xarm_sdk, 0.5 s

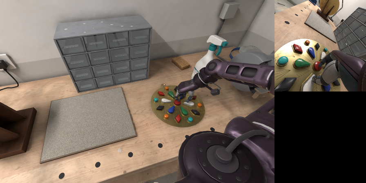R 265 -499 914, -5 -4 -100, 79 61 -7, 18, tips 12 17 105, 13 59 104, 5 36 62, -9 34 55, -18 33 50. Base. Head -43 46. Camera 106 -55 1407, 51 -47 -72, -68 -73 0
arm.set_servo_cartesian([265.3, -498.6, 913.7, -176.2, 0.2, 127.5])
arm.set_gripper_position(192)
arm.move_thumb(12.5, 16.8, 104.8)
arm.move_index(12.7, 59.0, 104.3)
arm.move_middle(5.3, 36.1, 61.8)
arm.move_ring(-8.6, 33.6, 55.3)
arm.move_little(-18.1, 32.7, 49.9)
base.move(0.0, 0.0, 0.0)
head.move(-43.0, 46.1)

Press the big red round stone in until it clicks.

arm.set_servo_cartesian([256.2, -490.9, 953.9, -177.3, 0.8, 127.0])
arm.set_gripper_position(393)
arm.move_thumb(12.5, 7.8, 104.8)
arm.move_index(12.7, 79.5, 105.0)
arm.move_middle(5.2, 36.4, 61.5)
arm.move_ring(-8.6, 33.7, 55.4)
arm.move_little(-17.8, 32.5, 49.3)
head.move(-42.9, 46.1)
